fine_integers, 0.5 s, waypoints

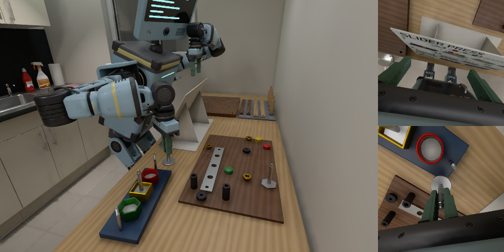R 320 -440 119, 0 1 -100, -75 66 1, 11. L 289 76 312, 0 0 -100, 0 -100 0, 110. Base. Camera 583 -1018 478, -28 88 -39, 96 29 -3
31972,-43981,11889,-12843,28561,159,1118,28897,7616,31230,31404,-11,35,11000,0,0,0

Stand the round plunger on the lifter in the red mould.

26924,-49401,11214,-12865,28616,264,712,28902,7623,31231,31410,-9,40,11000,-2,4,0
